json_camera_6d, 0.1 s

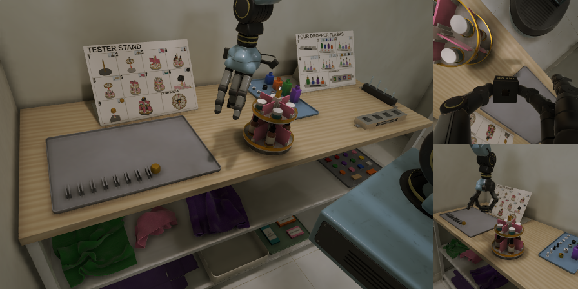R 67 -149 968, -12 81 58, -36 50 -78, 42, tips 0 -34 175, 30 100 175, 0 31 178, -30 94 176. Camera 684, 10 -80 -60
{"arm": {"position": [0.067, -0.149, 0.968], "rotation": [0.924, 0.300, -0.237, -0.365, 0.504, -0.783], "gripper": 0.042, "thumb": [0.000, -0.034, 0.175], "index": [0.030, 0.100, 0.175], "middle": [0.000, 0.031, 0.178], "ring": [-0.030, 0.094, 0.176]}}

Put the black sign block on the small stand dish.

{"arm": {"position": [0.121, -0.184, 0.985], "rotation": [0.860, 0.372, -0.350, -0.497, 0.456, -0.738], "gripper": 0.027, "thumb": [0.000, -0.015, 0.170], "index": [0.030, 0.099, 0.175], "middle": [0.000, 0.002, 0.167], "ring": [-0.030, 0.094, 0.176]}}
